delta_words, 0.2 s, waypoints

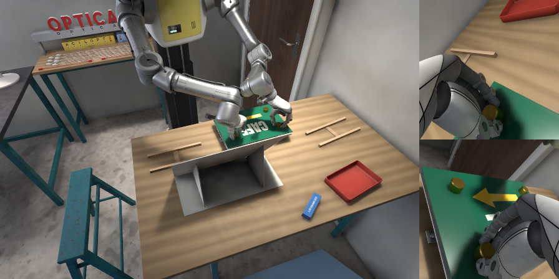R 85 737 745, 1 100 -1, 51 0 86, 17, tips 16 35 134, 26 69 135, 7 68 135, -11 47 60. L 298 737 812, -1 100 -1, -98 0 19, 17, tips 16 -34 134, 26 -66 135, 7 -68 135, -11 -47 60. Base. Camera 819, -3 71 70, 100 4 0

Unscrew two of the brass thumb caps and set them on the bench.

R up 6 ccw 4 close 15t500517494i498487496m499492496r500500500 L up 6 ccw 2 close 15t501480493i498510497m499511496r500500500 B500500500
